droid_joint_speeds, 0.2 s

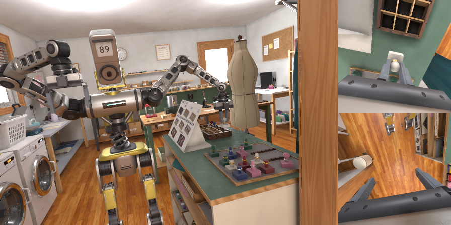R joints 138 35 -105 97 -50 100 -120, 378 -142 385, 0 0 -100, 0 100 0, 110. L joints 29 137 -89 96 -41 49 119, 56 644 143, 0 0 -100, 3 100 0, 23. Torso joints 475. Base. Camera 1170 57 447, -96 21 -17, 23 97 -12

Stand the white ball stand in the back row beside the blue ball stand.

[-0.01, 0.00, 0.00, 0.02, -0.01, -0.02, 0.01, 0.00, 0.48, 0.10, -0.63, -0.37, 0.08, 0.15, -0.64, 1.00, 0.006, 0.000, 0.000, 0.00]
